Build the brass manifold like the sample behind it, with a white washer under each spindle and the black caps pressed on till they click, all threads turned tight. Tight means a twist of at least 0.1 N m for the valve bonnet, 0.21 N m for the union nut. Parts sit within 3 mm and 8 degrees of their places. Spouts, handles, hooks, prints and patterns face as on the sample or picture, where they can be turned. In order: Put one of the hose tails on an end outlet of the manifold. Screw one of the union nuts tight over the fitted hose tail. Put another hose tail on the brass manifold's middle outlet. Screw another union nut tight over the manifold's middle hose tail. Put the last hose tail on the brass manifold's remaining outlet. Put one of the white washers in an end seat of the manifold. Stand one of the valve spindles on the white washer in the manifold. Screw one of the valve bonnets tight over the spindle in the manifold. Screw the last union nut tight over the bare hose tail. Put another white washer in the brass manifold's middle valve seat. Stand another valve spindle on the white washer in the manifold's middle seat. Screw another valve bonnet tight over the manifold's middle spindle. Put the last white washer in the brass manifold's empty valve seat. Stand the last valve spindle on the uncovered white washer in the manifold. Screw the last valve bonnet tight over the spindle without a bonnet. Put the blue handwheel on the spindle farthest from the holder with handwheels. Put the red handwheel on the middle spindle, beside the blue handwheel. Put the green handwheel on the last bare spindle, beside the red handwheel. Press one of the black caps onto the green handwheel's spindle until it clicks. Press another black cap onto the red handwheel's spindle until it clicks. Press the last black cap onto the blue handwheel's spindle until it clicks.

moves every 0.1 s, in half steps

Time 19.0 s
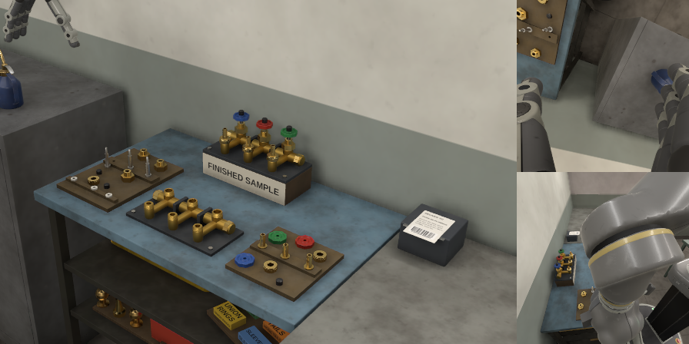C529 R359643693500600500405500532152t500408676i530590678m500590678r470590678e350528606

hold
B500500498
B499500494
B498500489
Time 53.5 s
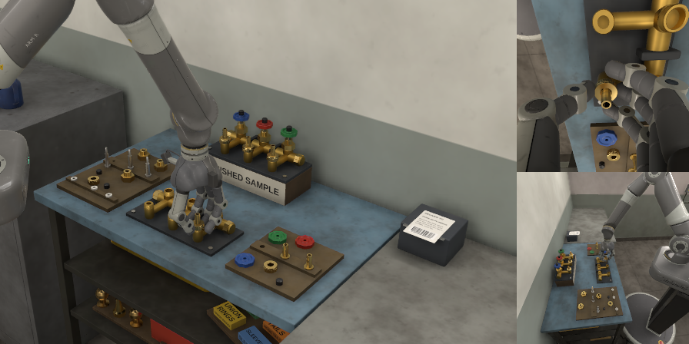C529 R469717581500600501567500574023t500480675i530511675m500526679r470511675e425565550

R499500504498604499500
R499500504498604499500
R501500503500604500500
R501500503500604500500
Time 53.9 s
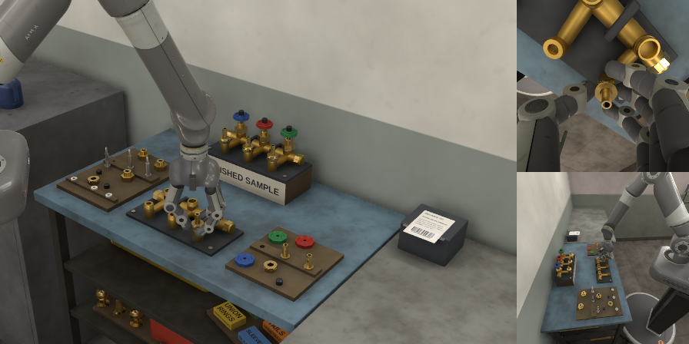C529 R469717582500600500600500492023t500480676i530511675m500526679r470511675e422564559

R501500503500606500500
R503500503500606500500
R504500501500604500500e490502533
R502500501500604500500
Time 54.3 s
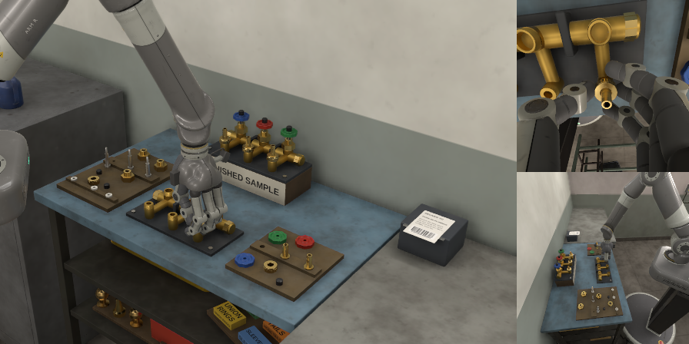C529 R469717583500600500562500422023t500479676i530511675m500526679r470511675e419564567

R502500501500604500500
R503500499500604500500
R503500499500604500500
R503500499500604500500
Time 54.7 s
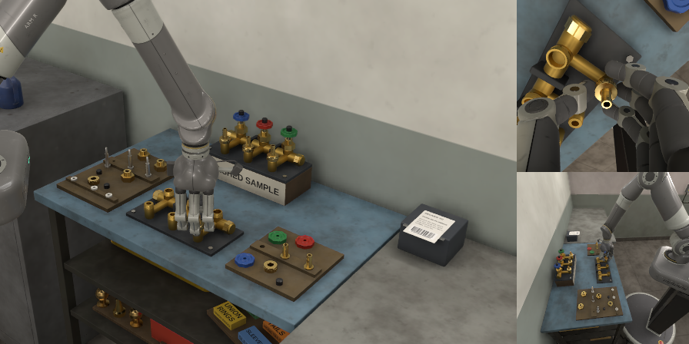C529 R470717583500600500486500401023t500479676i530511675m500526679r470511675e416565576

R503500499500604500500
R503500497500604500500e489510534
R501500496500604500500
R501500496500604500500
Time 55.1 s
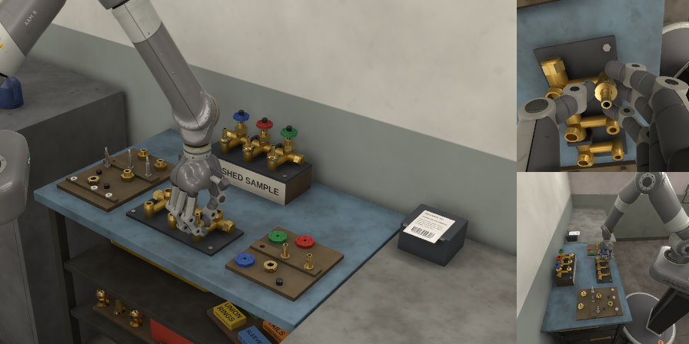C529 R471717582500600500418500443023t500480676i530511675m500526679r470511675e413567585

R500500496500604500500
R500500496500604500500i500499500m500483495r500499500
R499500497500604500500
R499500497500596500500
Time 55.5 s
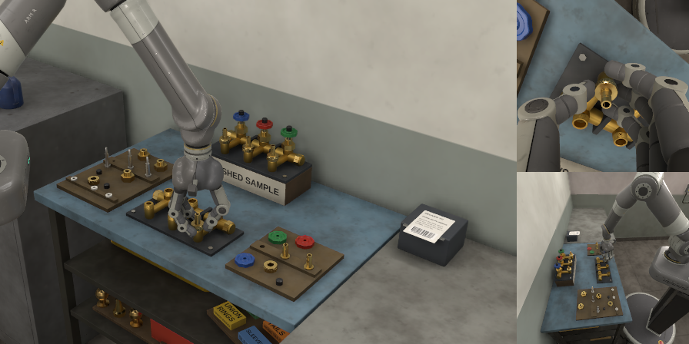C529 R471717582500600500401500510023t500480676i530511675m500526679r470511675e410571595

R499500497500560500500
hold
hold
hold
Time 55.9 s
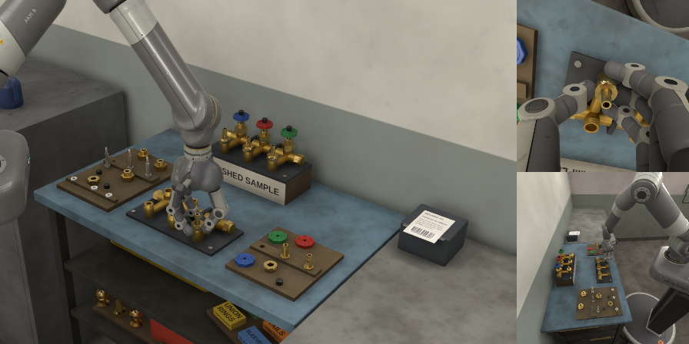C529 R471717581500600500407500536023t500480676i530510675m500526679r470510675e409573599

Rt500506498m500491498
R500500500500496500500t500501500m500499500
R498500499500492500500t500498500i500502500m500501500r500502500e495504509
R498498499500484500500t500497500i500503500m500503500r500503500e493502508
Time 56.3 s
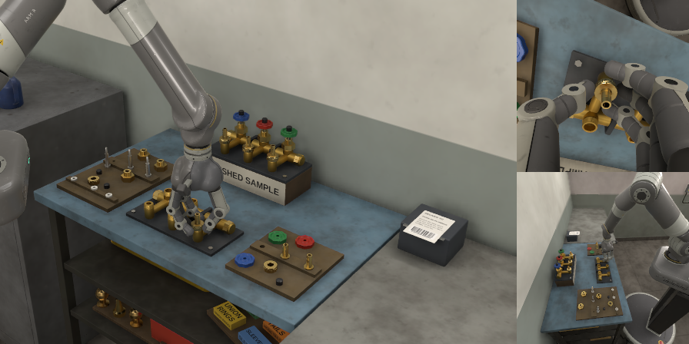C529 R471717581500600500406499533026t500478676i530511675m500528679r470510675e408574599

R497494501498450499500t500496499i500505500m500503499r500505500
R499490502500412500500t500493499i500512501m500507499r500512501
R499490502500396500500t500492500i500514502m500504500r500514502
R498496499500394500500i500512502m500499500r500512502
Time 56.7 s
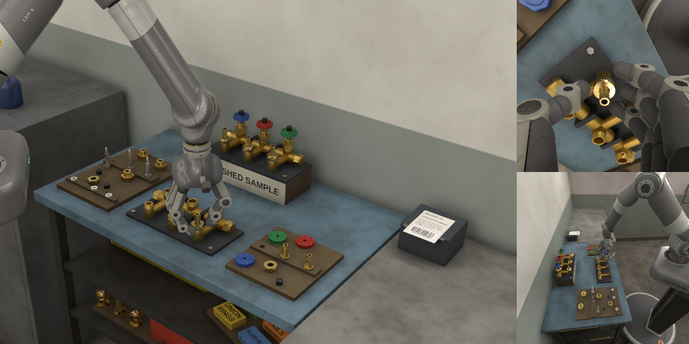C529 R471715582500600500403500476038t500472676i530521676m500533679r470521676e409570593

R497500501500394500500t500497500
R499498502502394501500m500496499
R498498499502396501500i500502501r500502501
R498500499500396500500
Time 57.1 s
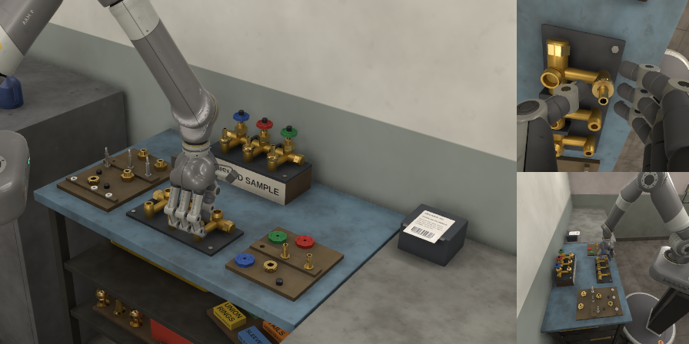C529 R470715582500600500460500408037t500469676i530528678m500529678r470528678e412566583

R497500501500396500500
R500498500500394500500
R501500498500394500500
R500500500502396501500
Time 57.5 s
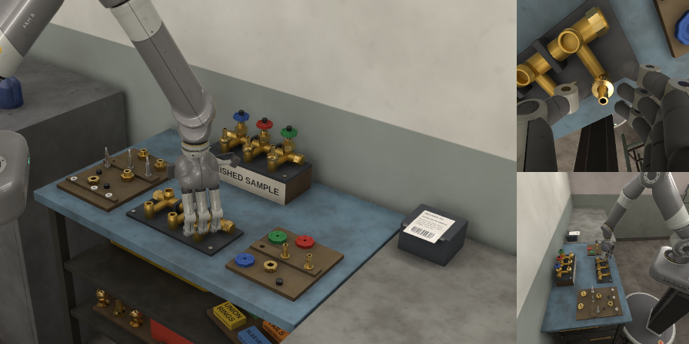C529 R470715582500600500541500409037t500469676i530529678m500529678r470529678e415564575

R500500500502396501500e517494453
R500500500500396500500
R498500499500396500500
R500500500500394500500
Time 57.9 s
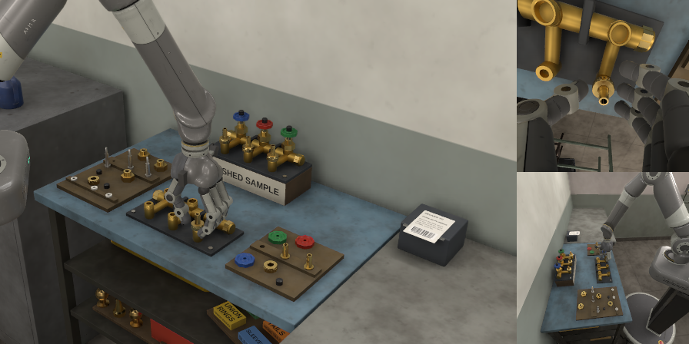C529 R470715582500600500591500458037t500469676i530529678m500529678r470529678e419563566

R501500498500394500500
R501500498500396500500
R500500500499396502500
R500500500499394502500
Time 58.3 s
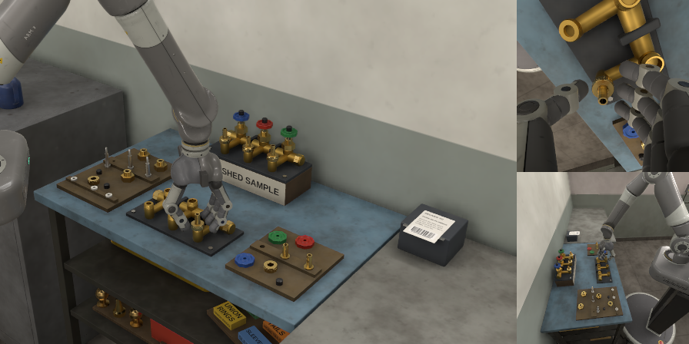C529 R470715582500600500588500547037t500469676i530529678m500529678r470529678e422563558

R500500500500396500500
R498500499500396500500
R498500499500394500500
R500500500500394500500
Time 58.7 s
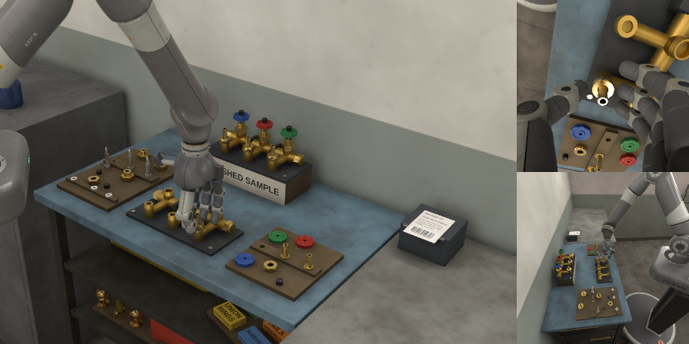C529 R470715582500600500535500594037t500469676i530529678m500529678r470529678e424564550

R500500500500396500500
R501500498499396502500
R502500501499394502500
R502500501500394500500e514514456
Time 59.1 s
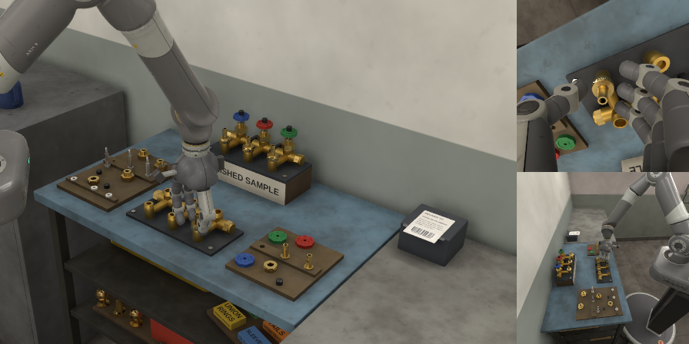C529 R470715582500600500446500584037t500469676i530529678m500529678r470529678e427567542

R500500500500396500500
R498502499500396500500
R500508500500396500500
R500512500502402501500
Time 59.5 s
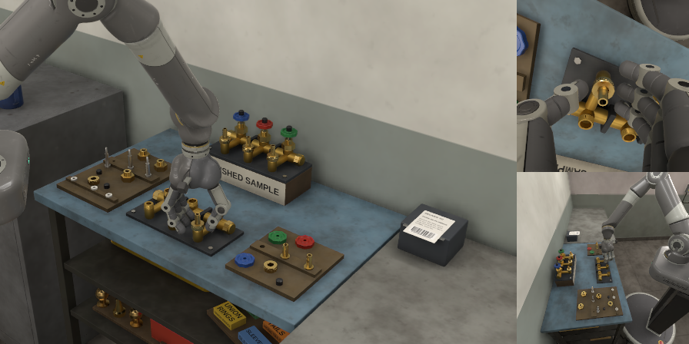C529 R470716582500600500402500519037t500469676i530529678m500529678r470529678e430570534

R500508500502440501500
R500502500500480500500
hold
hold
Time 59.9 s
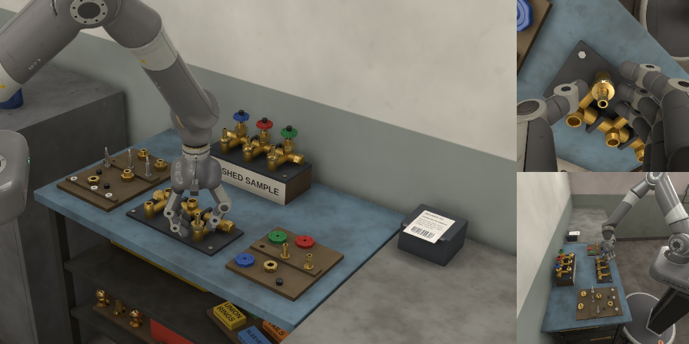C529 R470717582500600500400500501037t500469676i530529678m500529678r470529678e431572531

R501500498500504500500t500504500i500495500m500496500r500495500
R500500500500506500500t500511500i500487500m500489500r500487500
R500500500500506500500t500511501i500487500m500489501
R500500500500506500500t500511500i500489499m500493500r500489499
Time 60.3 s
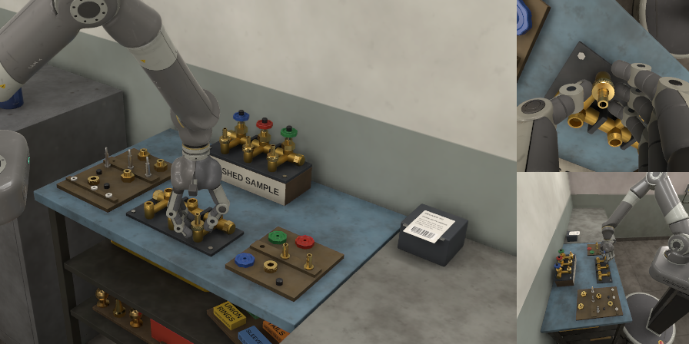C529 R470717582500600500400500505026t500475676i530519679m500524679r470519679e431572532

R500500500500510500500t500498499m500502499
R500502500500520500500t500505498i500499499m500495498r500499499
R499502497500552500500t500510496i500498499m500491497r500498499
R499500497500586500500t500516494i500495498m500488497r500496498
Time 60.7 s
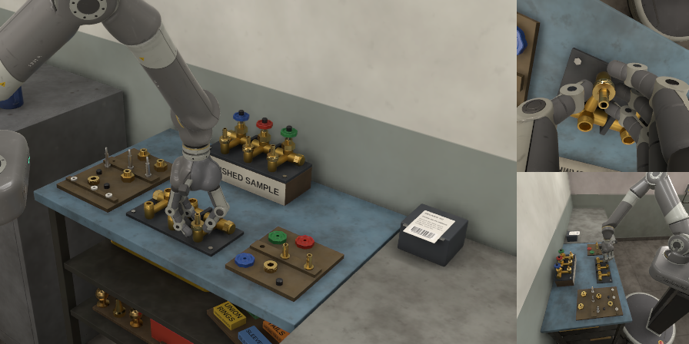C529 R470717582500600500406500535025t500476676i530513677m500524679r470514677e431571533

R499500497500602500500t500516494i500495498m500488497r500495498
R499500497500606500500m500487496
R499500497500606500500m500486496
R498498499500606500500
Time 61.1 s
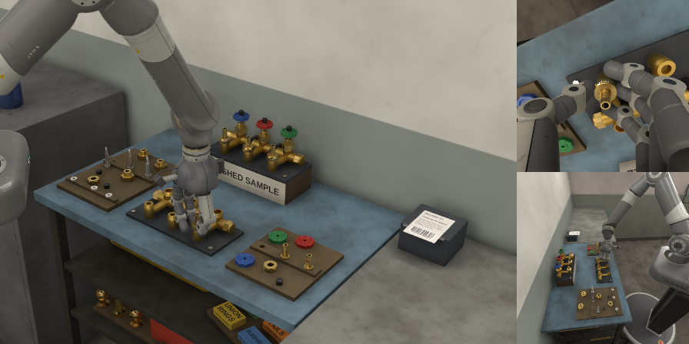C529 R470717581500600500462500592024t500479675i530509675m500526679r470510675e428568540

R498500499500606500500t500513495i500499500m500484496
R498500499500604500500r500499500
R497498501498604499500
R497500501497604501500
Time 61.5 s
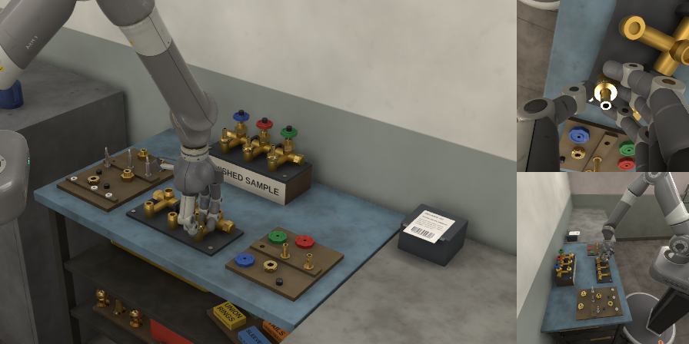C529 R470717581500600500541500591024t500479675i530509675m500526679r470509675e425565549

R497500501499604502500
R499500502500604500500
R499500502498604499500
R499500504500604500500
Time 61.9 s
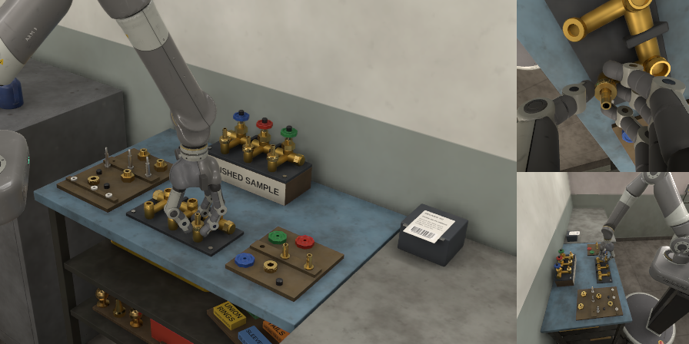C529 R469717582500600500594500533024t500479675i530508675m500526679r470509675e423564557

R499500502500604500500
R501500503499604502500
R501500503499606502500
R501500503500604500500
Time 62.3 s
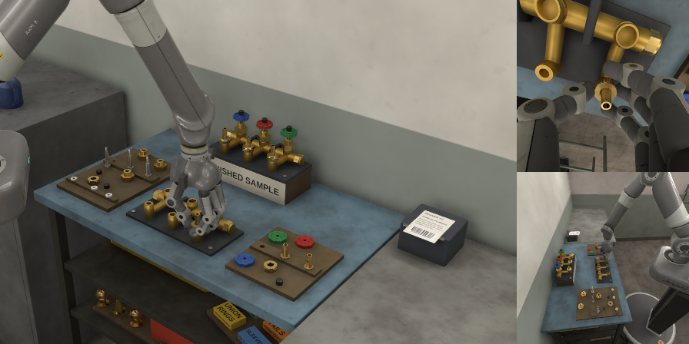C529 R469717582500600500588500453024t500479675i530508675m500526679r470509675e420564566

R501500503500604500500
R502500501500604500500
R502500501500604500500e490506533
R502500501499604502500
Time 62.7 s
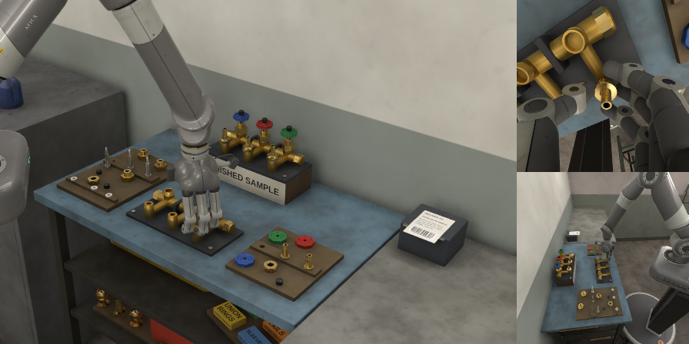C529 R470717583500600500527500404024t500479675i530508675m500526679r470509675e417565574

R503500499500604500500t500513496m500483495
R503500499500604500500
R503500499500604500500
R503500499500604500500
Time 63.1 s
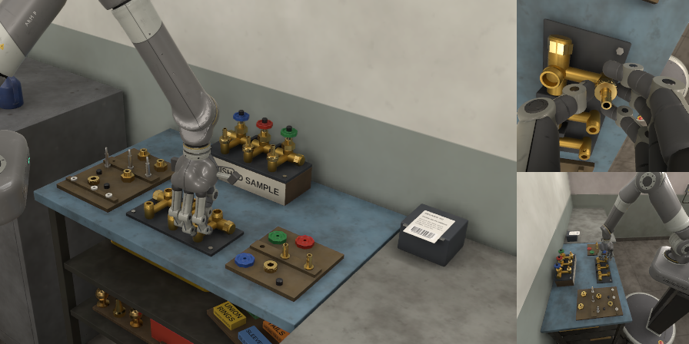C529 R471717583500600500448500414024t500479676i530508675m500526679r470509675e414567584

R501500498500606500500
R501500498500606500500
R501500498500604500500
R500502496501604498500e485518539
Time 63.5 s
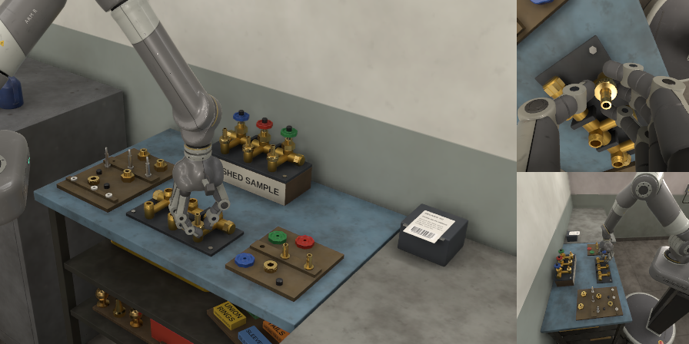C529 R471717582500600500402500480024t500479676i530508675m500526679r470509675e410571594

R499500497501602498500
R499500497500596500500
R498502499500560500500e484522537
R500500500
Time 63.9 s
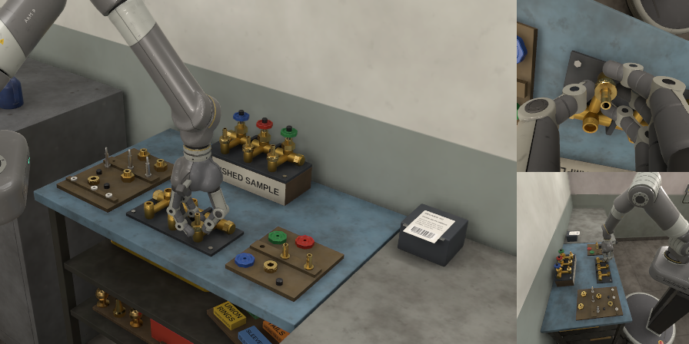C529 R471717581500600500407500536024t500479676i530508675m500526679r470509675e407576603

hold
hold
R500500500498498499500t500509497m500486496
R500500500498496499500t500503499m500495499e494506511
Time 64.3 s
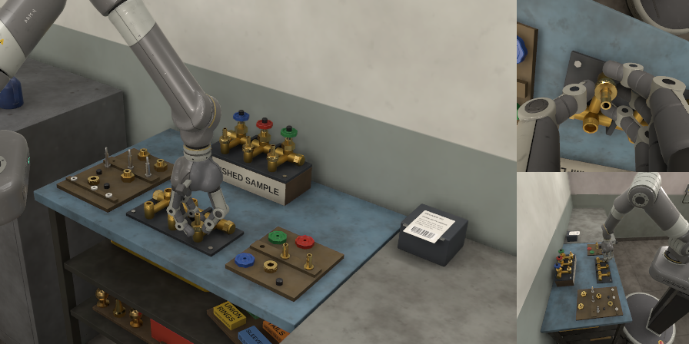C529 R471717581500600500406500535024t500479676i530508675m500526679r470509675e407576603

R500500500500492500500t500499500i500501500m500501500r500501500e495508513
R500500500500484500500t500498500i500502500m500502500r500502500e497504507
R497494501500452500500t500497500i500504500m500503500r500504500
R497490501500416500500t500496499i500505500m500504499r500505500
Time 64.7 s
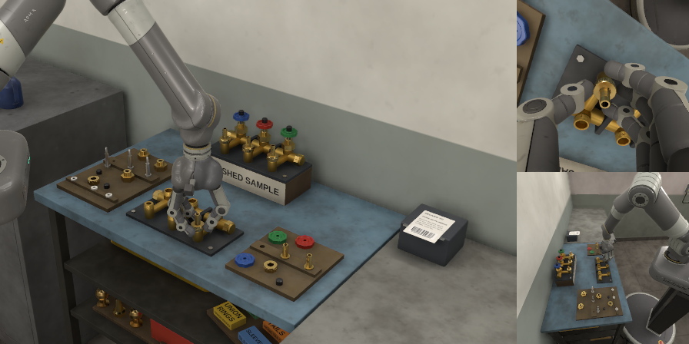C529 R471716582500600500400500507030t500476676i530511675m500529680r470511675e406576603

R498490499500402500500t500491499i500516501m500506499r500515501
R498496499500400500500t500490499i500515502m500502499r500515502
R499498502500400500500t500495500i500512502m500498499r500512502
R500500500500400500500t500499500i500506501r500507501
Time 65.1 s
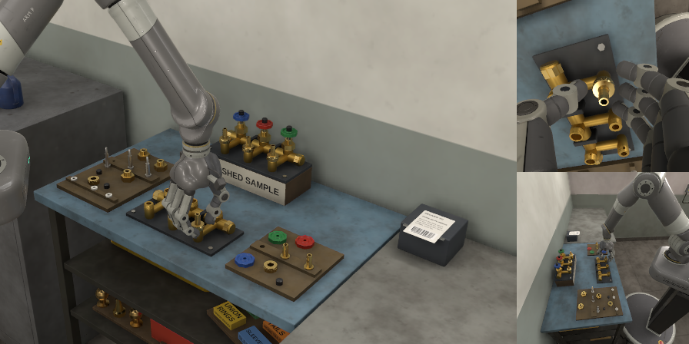C529 R470716582500600500424500435040t500468676i530526677m500531678r470526677e409570593

R498500499500400500500i500503501r500503501
R497500501500400500500r500502501
R498498499500400500500m500499500
R500498500502400501500i500501500
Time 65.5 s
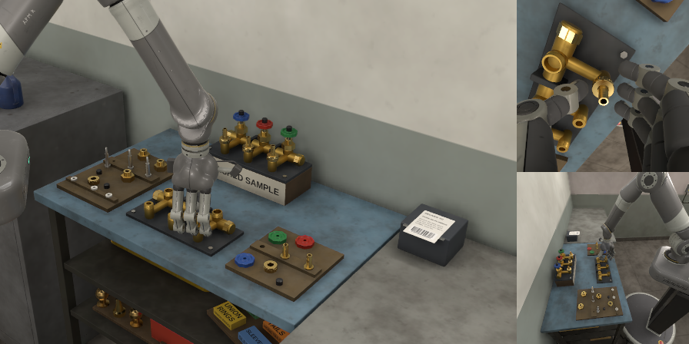C529 R470715582500600500492500400038t500468676i530528678m500529678r470529678e412566584

R500500500502400501500
R500500500500400500500
R498500499500400500500
R498500499500400500500
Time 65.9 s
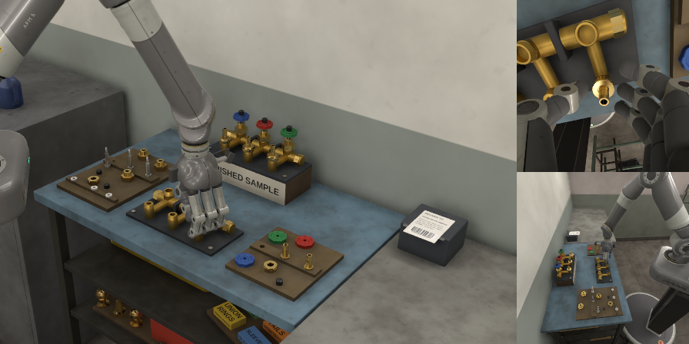C529 R470716582500600500565500424037t500468676i530529678m500529678r470529678e416564575

R501500498500400500500
R500500500500400500500
R500498500500400500500
R501498498499400502500
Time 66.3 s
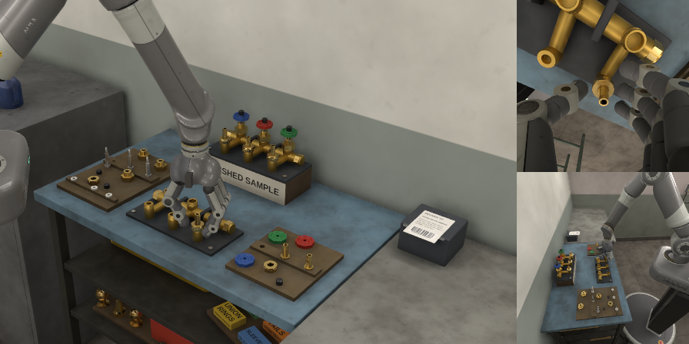C529 R470715582500600500600499493037t500468676i530529678m500529678r470529678e418563567

R501500498499400502500
R500502500500400500500
R500500500502400501500
R500500500500400500500
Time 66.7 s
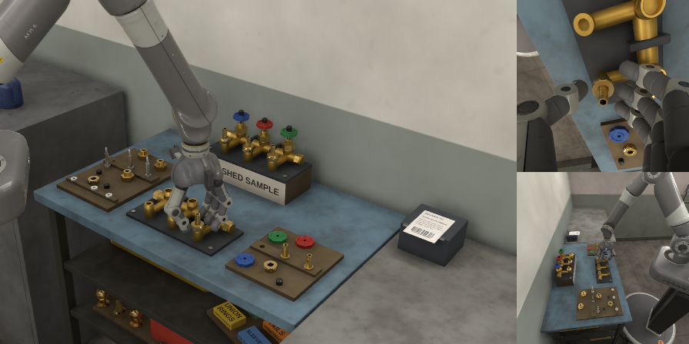C529 R470715582500600500576500565037t500468676i530529678m500529678r470529678e421563559

R500500500500400500500
R498500499500400500500
R501500498500402500500
R501500498499402502500
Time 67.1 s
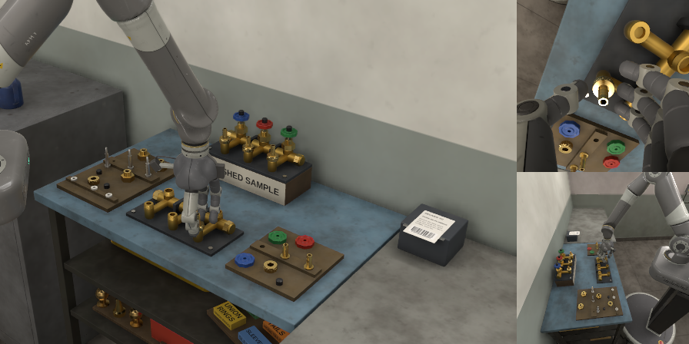C529 R470715582500600500518500598037t500468676i530529678m500529678r470529678e424564551

R500500500499400502500
R500500500500400500500
R500500500500400500500
R498500499500400500500
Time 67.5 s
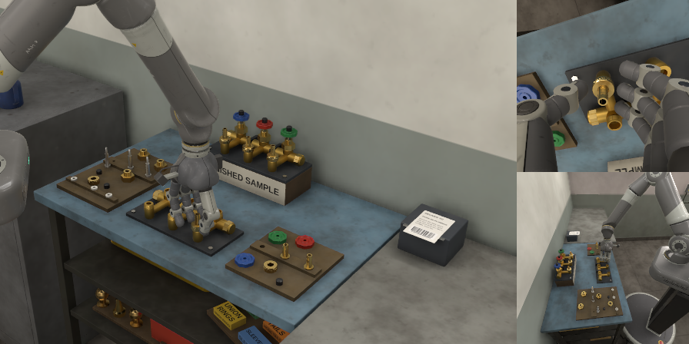C529 R470715582500600500435500576037t500468676i530529678m500529678r470529678e426566544

R499502497500400500500
R500502496500400500500
R500506494500400500500
R502512494500406500500
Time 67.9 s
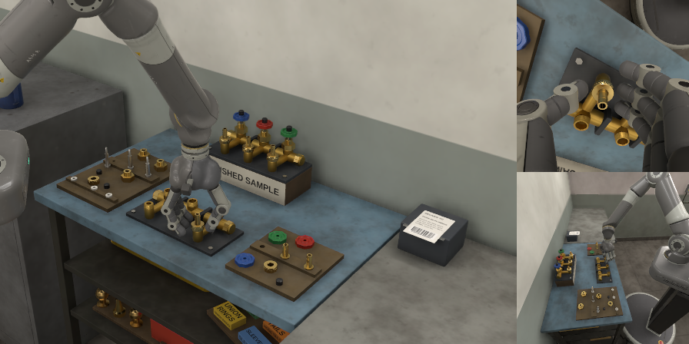C529 R470717581500600500400500509037t500468676i530529678m500529678r470529678e429569536

R503508497500444500500
R501502498500482500500
hold
hold
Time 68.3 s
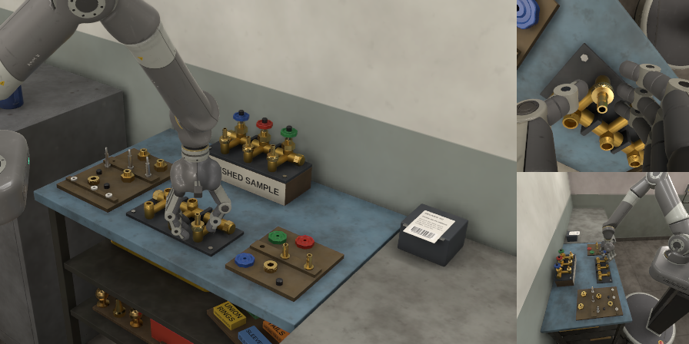C529 R470717580500600500400500492037t500468676i530529678m500529678r470529678e430571534

R500500500500504500500t500503500i500496500m500496500r500495500
R500500500500506500500t500511500i500488500m500488500r500488500
R500500500500506500500t500511500m500488500r500487500
R500500500500506500500t500511500i500488500m500488500r500488500
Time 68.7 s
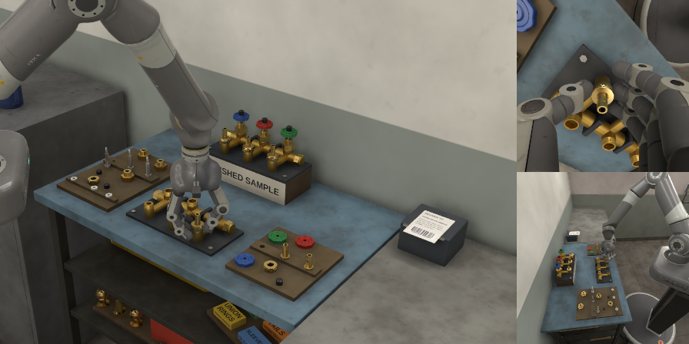C529 R470717580500600500400500495024t500475676i530520678m500522679r470520679e430570534

R500500500500510500500t500499500i500495500m500501499r500494499
R500500500500520500500t500501500i500499500m500497499r500499500
R498500499500554500500t500512496i500497498m500490497r500496498
R496500499500588500500t500523491i500491496m500484495r500490496
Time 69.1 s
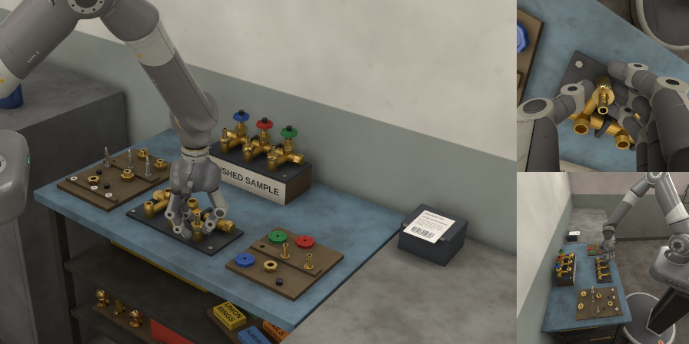C529 R470717580500600500404500527022t500477676i530514677m500523679r470512677e429569536

R496500500500602500500t500530486i500487494m500480493r500486494
R495500502500606500500m500478492
R494500504500606500500i500493498m500476492r500492497
R496498505500606500500i500497500m500475491
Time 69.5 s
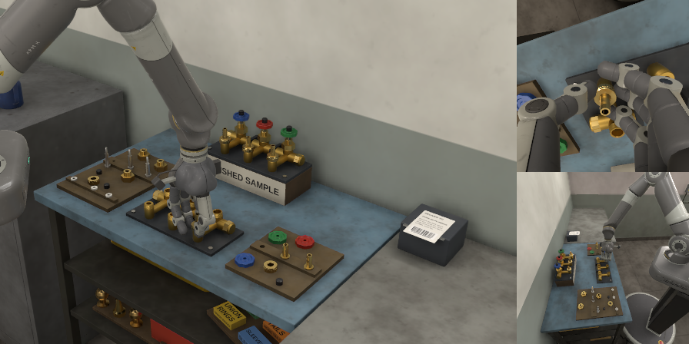C529 R469717580499600500454500589020t500481675i530502672m500524679r470507675e427567543

R498498506501606498500i500499500
R500498506499606497500m500474491
R500498506498606499500
R502498507500606500500
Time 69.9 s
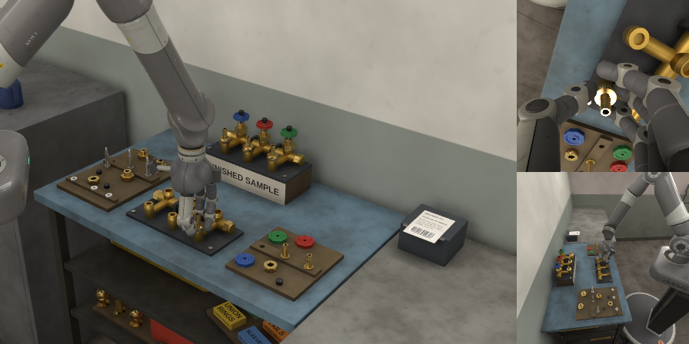C529 R468718581500600500524500597020t500481675i530501672m500524680r470508676e424565552

R504498506500604500500
R504498506497606501500
R505500504497606501500
R506500502498606499500
